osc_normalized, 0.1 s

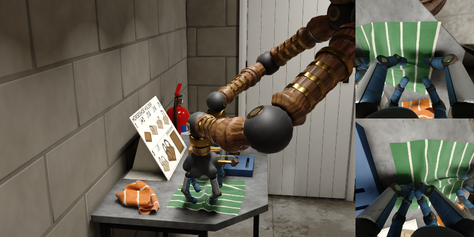R 555 -97 45, 1 26 -97, 74 65 19, 5, tips 0 -12 180, 11 -1 182, -2 13 182, -13 2 181. L 564 94 46, -1 -26 -97, -67 72 -18, 65, tips 0 44 179, 42 0 179, -2 -40 179, -43 1 179. Base. Camera 364 1432 682, 20 -94 -26, -98 -20 -3

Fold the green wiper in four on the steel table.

[0.000, 0.000, 0.000, 0.000, 0.000, 0.000, 1.00, 0.000, 0.000, 0.000, 0.000, 0.000, 0.000, 0.000, 0.000, 0.000, 0.000, 0.000, 0.000, 0.002, -0.008, 0.002, 0.000, 0.000, 0.000, 0.28, 0.000, 0.000, 0.000, 0.000, 0.000, 0.000, 0.000, 0.000, 0.000, 0.000, 0.000, 0.000, 0.000, 0.000, 0.000]
